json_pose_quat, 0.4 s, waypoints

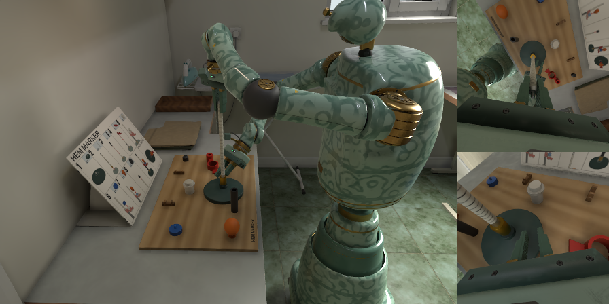R 511 -55 47, 60 49 -63, 64 -77 0, 20. L 495 0 347, 0 0 -100, 78 -62 0, 13. Base. Camera 411 940 713, 6 -87 -49, -100 -5 -3
{"right": {"position": [0.511, -0.055, 0.047], "rotation": [0.145, -0.848, -0.306, -0.407], "gripper": 0.020}, "left": {"position": [0.495, 0.000, 0.347], "rotation": [0.001, -0.900, -0.435, -0.001], "gripper": 0.013}, "base": [0.000, 0.000, 0.000]}

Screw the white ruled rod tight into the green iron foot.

{"right": {"position": [0.510, -0.055, 0.041], "rotation": [0.144, -0.850, -0.311, -0.400]}, "left": {"position": [0.495, -0.001, 0.348], "rotation": [-0.002, -0.999, 0.041, 0.004], "gripper": 0.000}}
